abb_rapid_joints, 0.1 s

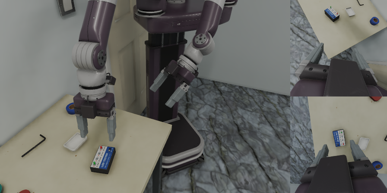R joints 39 53 26 56 3 33 -11, 492 -530 131, 17 -10 -98, -51 -86 0, 72. L joints -45 39 73 23 77 26 -104, 398 -287 132, 9 -70 -71, -99 -13 0, 94. Torso joints 827. Camera 902 -538 559, -74 28 -61, 36 93 -1
T_ROB_R: MoveAbsJ [39.0,52.8,26.4,56.4,3.4,32.8,-10.8], vmax, fine, tool0;
T_ROB_R: g_MoveTo 72.5;
T_ROB_L: MoveAbsJ [-45.2,38.9,73.4,23.2,77.4,26.0,-104.4], vmax, fine, tool0;
T_ROB_L: g_MoveTo 94.0;
Set_torso [826.6];

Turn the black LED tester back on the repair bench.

Stop;
